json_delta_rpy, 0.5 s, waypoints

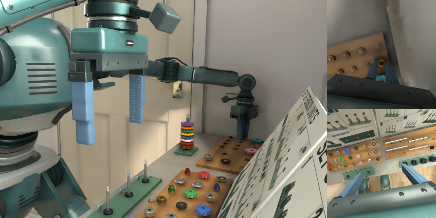R 379 -174 235, 0 0 -100, 0 -100 0, 110. L 450 599 28, 0 0 -100, 50 86 0, 21. Base. Camera 589 -485 326, -40 90 -19, 91 41 2

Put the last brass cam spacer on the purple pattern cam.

{"left": {"position": {"x": -8.3, "y": -11.1, "z": 29.6}, "rotation": {"roll": 0.0, "pitch": 0.1, "yaw": -3.0}, "grip": 0.08}, "base": {"forward": -0.1, "left": 0.0, "turn_left": 0.0}}
